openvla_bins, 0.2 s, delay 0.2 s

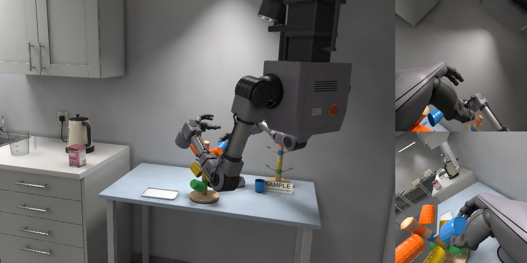R 146 74 1960, -58 63 -51, -68 -4 73, 43, tips 15 16 124, 23 73 125, 5 74 125, -12 43 56, -28 40 51. L 81 -46 1724, 90 -3 44, 38 57 -73, 71, tips 15 -4 125, 24 -90 126, 5 -89 126, -11 -40 66, -27 -38 59. Base. Camera 1568, 3 -98 -22

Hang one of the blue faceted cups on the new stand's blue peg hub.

119 138 119 128 128 128 75 128 128 128 128 128 128 128 128 128 128 128 128 128 128 128 128 128 128 128 128 128 189 128 128 128 128 128 128 128 128 128 128 128 128 128 128 128 128 128 128
